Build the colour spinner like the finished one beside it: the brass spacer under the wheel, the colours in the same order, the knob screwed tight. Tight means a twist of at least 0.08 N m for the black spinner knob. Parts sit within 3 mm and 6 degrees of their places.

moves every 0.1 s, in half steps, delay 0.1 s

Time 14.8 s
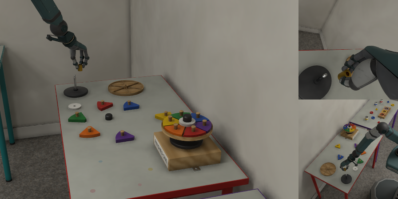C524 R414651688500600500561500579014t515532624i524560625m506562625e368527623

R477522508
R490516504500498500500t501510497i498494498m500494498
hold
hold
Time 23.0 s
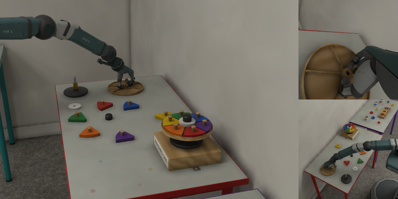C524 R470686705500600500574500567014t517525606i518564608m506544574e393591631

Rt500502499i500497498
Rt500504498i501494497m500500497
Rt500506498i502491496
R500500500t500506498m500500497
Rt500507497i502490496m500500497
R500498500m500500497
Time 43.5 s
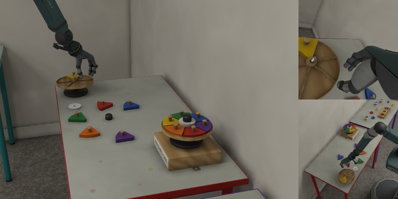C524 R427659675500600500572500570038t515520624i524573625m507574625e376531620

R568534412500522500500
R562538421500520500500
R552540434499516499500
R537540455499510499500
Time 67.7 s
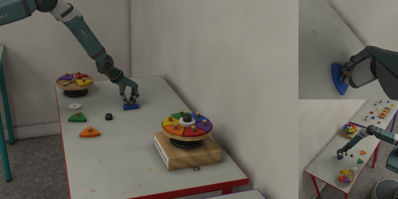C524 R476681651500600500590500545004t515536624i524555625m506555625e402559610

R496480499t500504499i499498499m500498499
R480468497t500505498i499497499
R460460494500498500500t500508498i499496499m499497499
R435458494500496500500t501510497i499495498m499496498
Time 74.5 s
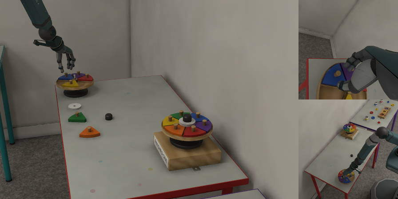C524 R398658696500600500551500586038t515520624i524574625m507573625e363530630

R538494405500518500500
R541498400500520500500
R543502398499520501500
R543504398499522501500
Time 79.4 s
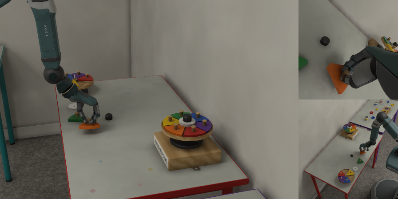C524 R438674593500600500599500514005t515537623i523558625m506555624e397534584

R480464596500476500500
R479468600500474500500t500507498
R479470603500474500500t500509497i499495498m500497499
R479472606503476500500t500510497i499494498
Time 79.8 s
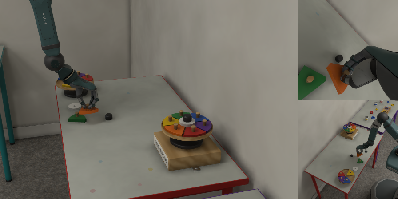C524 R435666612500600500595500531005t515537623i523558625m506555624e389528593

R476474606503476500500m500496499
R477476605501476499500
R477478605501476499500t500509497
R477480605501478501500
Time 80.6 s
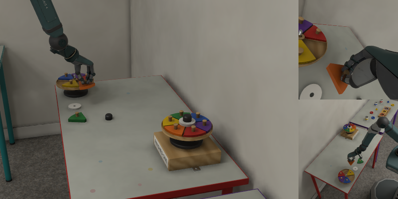C524 R426656658501600501578499563004t515538623i524558625m506555625e375525613

R477496596501482501500
R480504582501486499500
R484512566501488499500
R490520541
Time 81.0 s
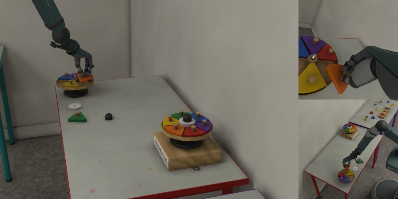C524 R423656675500600501570499571004t515538623i524558625m506555625e373528619

R493524521
R496516507
R499506501500500500500
hold
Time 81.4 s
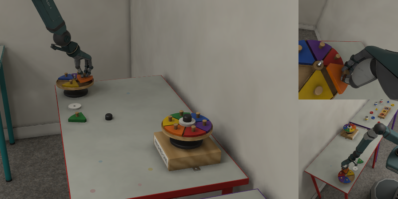C524 R421660681500600501568499573004t515538623i524558625m506555625e374532623

hold
R499502499500498500500
R499508499499498499500
R499514499499496499500
R499518499
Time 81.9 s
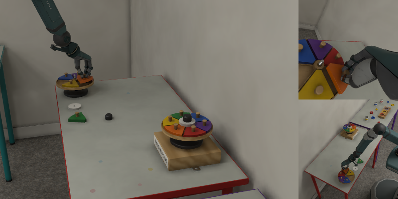C524 R421661681500600501567499574004t515538623i524558625m506555625e374532623

R499518499
R500516500
R499512501
R496508501500498500500
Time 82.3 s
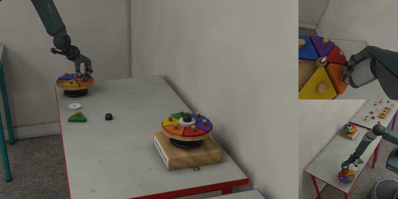C524 R421665681501600500567499575004t515538623i524558625m506555625e376535625

R493504504
R490502507500498500500
R494502506
R497502500
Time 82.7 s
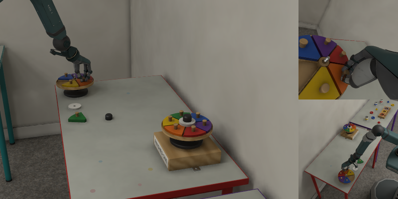C524 R420666682501600500566499575004t515538623i524558625m506555625e375536626

R493502490
R486500480499502501500
R484500482
R487500487
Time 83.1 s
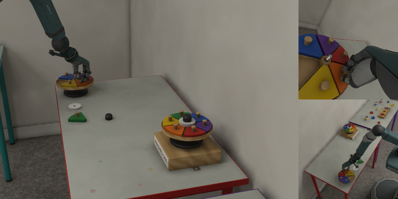C524 R418666680501600500566500575003t515538623i524558625m506554625e375535625

R492500494
R496500499500500500500
hold
hold
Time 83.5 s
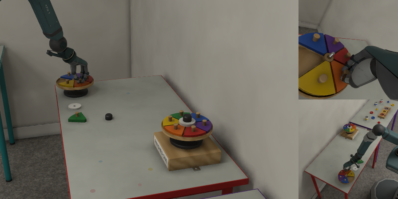C524 R417666678500600500566500575003t516538623i524558625m506554624e375534625

R499498499t499505499i499496499m500499499
Rt500499500i500499500m500499500
R500498500t500498500i500502500m500502500
R499498501t500496500i500504500m500505500
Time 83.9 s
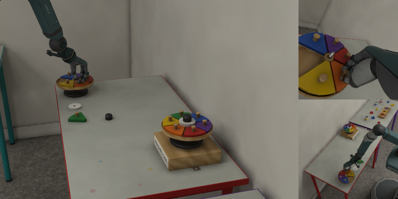C524 R417666678500600500566500575005t516537624i524559625m506554625e375534625

Rt500489500i500511500m500515500
R500496500t500484500i500516500m500520500
R500490500t500487500i500510500
R501484499m500507501
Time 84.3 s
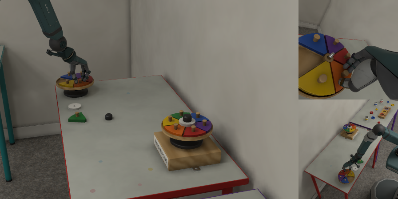C524 R417665678500600500566500575031t516525624i524572625m506570625e374534625

R500472494t500498501
R500464489500502500500
R503470469500506500500m500499500
R506484446500510500500
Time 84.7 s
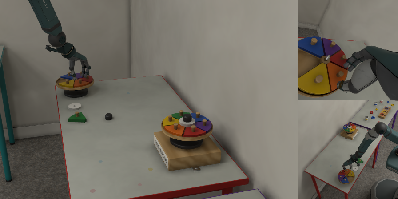C524 R417659676500600500567500574038t515520625i524573625m506574625e373530622

R509496426500512500500
R510504411500516500500
R511510401500518500500
R513514397499520501500
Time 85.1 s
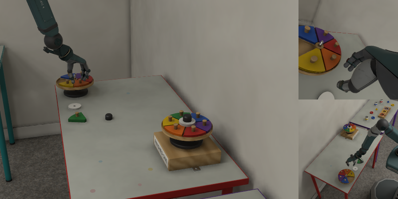C524 R418659660500600501574499567038t515520625i524573625m506574625e373525616

R513516397499520501500
R513518397500522500500
R513524400500522500500
R513530402499522499500
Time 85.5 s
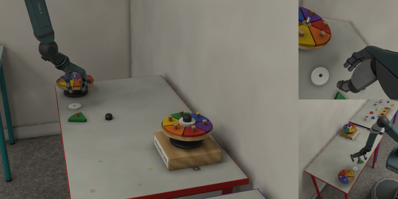C524 R420662639500600501584500555038t515520625i524573625m506573625e378524608

R510534414497520500500
R509536429499516501500
R507536453499510499500
R504534473499506499500
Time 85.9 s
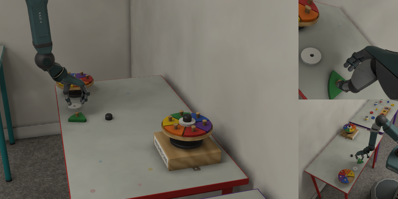C524 R421670623500600500590500543038t515520625i524573625m506573625e386529602

R503520486
hold
R501500499
hold
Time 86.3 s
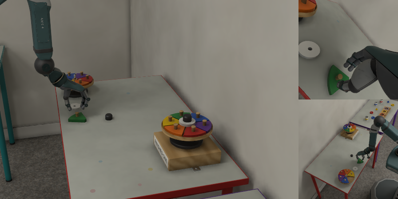C524 R421673620500600500591500542038t515520625i524573625m506573625e390533602

R500502500t500507500i500495500m500494500
R500510500t500513500i500488500m500488500
R500522500t500513500m500488500
R500530500t500511500i500488500m500488500
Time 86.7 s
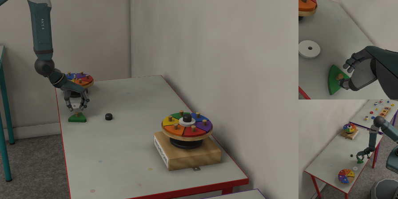C524 R422675620500600500591500542022t516529625i524566625m506566626e391534602

R500532500t500504498i500498499m500498499
R500526500t500503500i500496500m500496500
R500516500t500504498m500498499
R500508500t500509498i499495499m500495499
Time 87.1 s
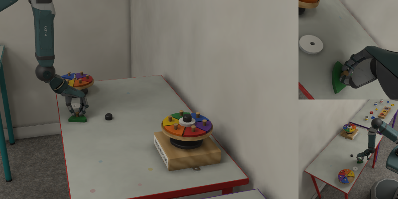C524 R422681620500600500591500542008t516536624i524559626m506558625e395540604

Rt501513496i498494498m500494498
Rm500495498
Ri499494498m500495498
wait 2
R499490501
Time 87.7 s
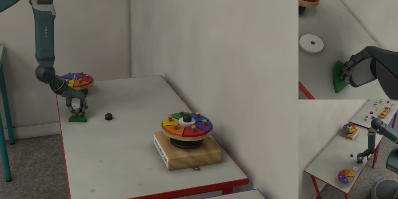C524 R422681620500600500591500542004t516538624i524558625m506557625e395540604

R497480503t501509497i499495498
R493466513500496500500
R487454527500492500500t500508497m500496498
R480446548500486500500
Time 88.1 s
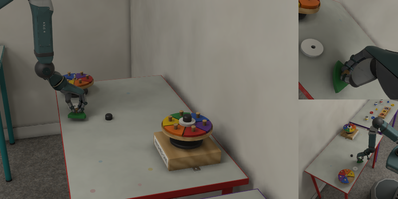C524 R421676622500600500590500544004t516538624i524558625m506556625e393537604

R472444565500480500500
R463446579500476500500t501510497m499495498
R459450589500474500500
R457454593500472500500i499494498
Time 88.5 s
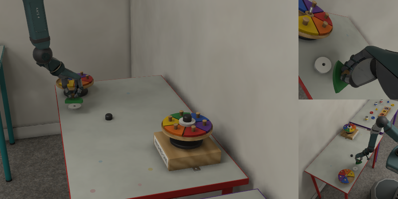C524 R415665636500600500582500557004t516538624i524558625m506556625e381526607

R455458596499472499500t501510497
R455466599500472500500
R453472600500472500500
R452476602500472500500t500508497m500497498
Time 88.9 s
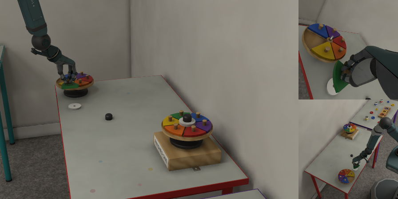C524 R406656656501600499569500572002t516539624i525558625m506555624e369521612

R450482600500474500500t500507498i498495499m500498499
R450492600500476500500t500506498
R453502598501478499500i498494498
R460512582501482499500t500505498i499495498m500498499
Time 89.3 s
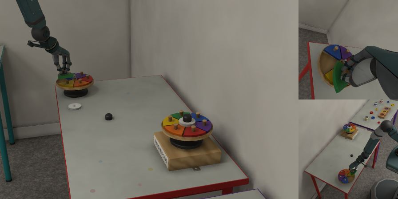C524 R396654680502600499553500585003t516539624i524559626m506555624e361522621

R467522564501488501500t500504499m501499500
R479528538501494501500i499496499
R490528518t500506498i499495498
R497518506m500498499
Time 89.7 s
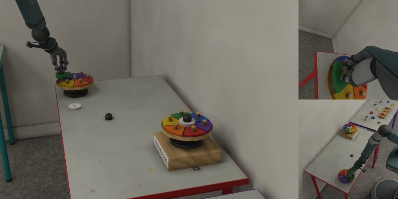C524 R392658689502600499547500588004t515538624i524558625m506556625e360526627

R497506500t500504499i499496499m500499499
Rt500502499i499497499
Rt500503499i499496499
hold
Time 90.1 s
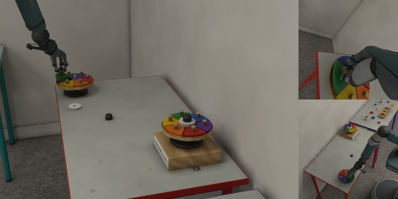C524 R391660689502600499547500588004t515538624i524558625m506556624e361528629

R501504499t501505499
R500508497
R500514497
R500518497
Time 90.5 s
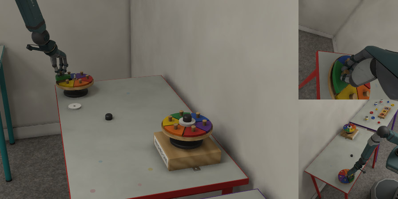C524 R391661689502600499547500588004t516538624i524558625m506556625e361529629

R501520499t500504499
R500516500m500499500
R501510501t500503499
R503506500i499497499
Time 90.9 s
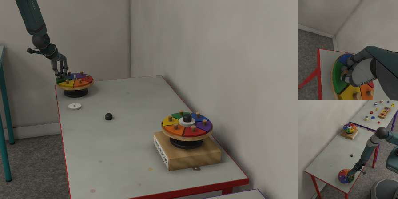C524 R392665689502600499548500588004t516538624i524558625m506556625e362531631

R511504500500502500500t500502499m499500500
R514504500500504500500
R508504500
R501502501500500500500t501504499m501499500
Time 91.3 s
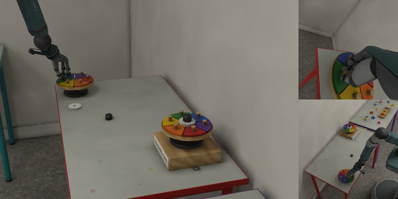C524 R393666689502600499549500587005t515537624i524558625m506556625e363532631

R497500511t501507498i499496499m501498499
R496500524500498500500
R500500534501498501500
R506500537t500505498
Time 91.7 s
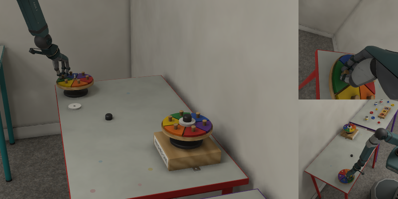C524 R393666692501600499548500588004t516538624i524558626m506556625e363533632

R511500537501502501500t499505499m500499500
R517500537i499495498
R523500534501502501500t498506498
R527500530500502500500i499496499m500501500
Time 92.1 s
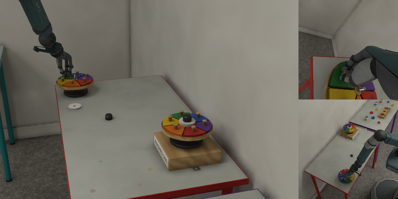C524 R396666700500600500549500587004t517537624i524558625m506555625e364536635

R531498523500502500500t498504498i499498499
R533498518500504500500
R528500511t497505499i499496499m500499500
R520500506501502499500t498508498i499494498m500497499
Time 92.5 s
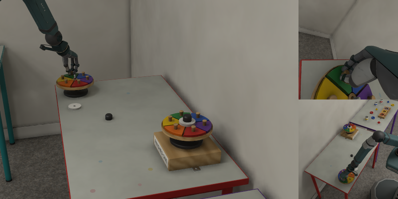C524 R402666705500600500551500586005t517537624i524558625m506556625e366539636

R510500501t498511497i499493498m500496498
Rt499510497i499494498
Rt499508497i499495498m500498499
Rt499506498i499496499
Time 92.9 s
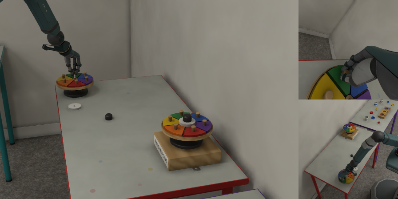C524 R404666705500600500552500586004t516538624i524558625m506556625e367540636

Rt499504499i499497499m500499500
R500498500499500501500t500501500i500499500m500499500
Rt500499500i500501500m500501500
Rt500497500i500503500m500503500
R500498500t500495500i500505500m500505500
Rt499483500i501515500m500517500
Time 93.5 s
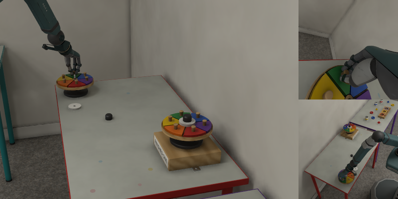C524 R404666705500600500552500586007t516536624i524560626m506557625e367540636

R500496500t499485500i500513500
R499488499t499489500i500509500m500511500
R499478499i499502500
R500470500t500499500
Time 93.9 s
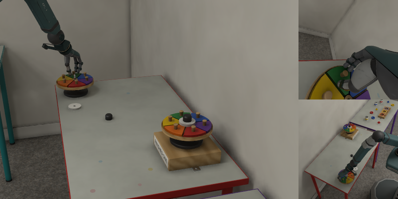C524 R404665705500600500552500586037t515521625i524573626m506573625e367539635

R501468499
R501478499
R500490500
hold
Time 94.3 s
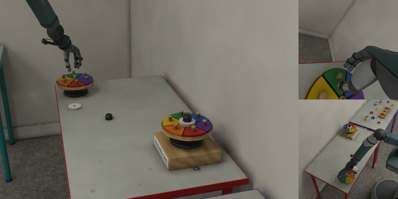C524 R404659705500600500552500586038t515520625i524573626m506573625e365536633

hold
R503498486500502500500t500495500i500506500m500505500
R506494469500504500500t500483500i500517500m500517500
R509490452500506500500t500478500i500522500m500522500
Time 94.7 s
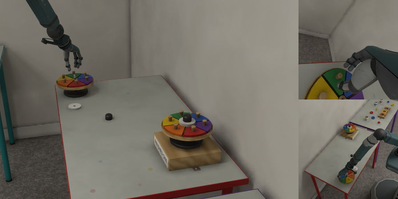C524 R404659704500600500552500585040t515519625i524574626m506574625e365535633

R511488438500508500500
R517492421500512500500
R520496407500514500500
R520502401500516500500
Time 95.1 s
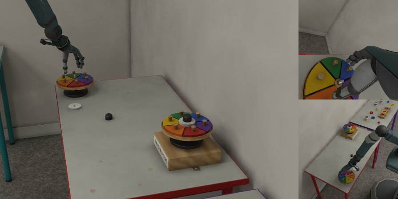C524 R407657691500600500557500582082t515498625i524596626m507596625e366529627

R521508400500516500500
R521520400500518500500
R521530402499518501500
R520542407499518501500
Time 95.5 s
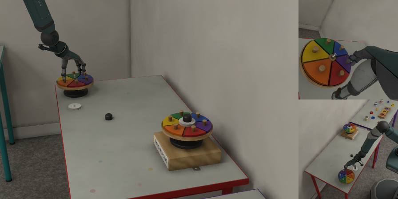C524 R410658671500600501567499574084t515497625i524596626m507596625e370525619

R518552417499516499500
R516560434499512499500
R511560452499508499500
R507552470500506500500
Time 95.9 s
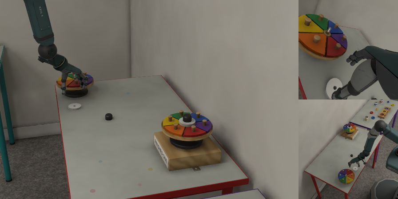C524 R413669654500600500575500566084t515497625i524596626m507596625e378531617

R504540487
R503524494
hold
hold
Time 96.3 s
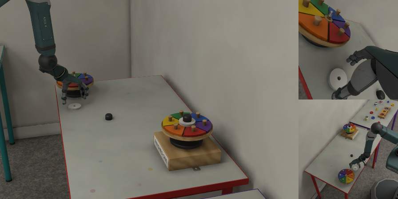C524 R414678650500600500577500564084t515497625i524596626m507596625e384538619

hold
R500510500t500511500i500490500m500488500
R500520500
R500526500t500511500i500490500m500488500
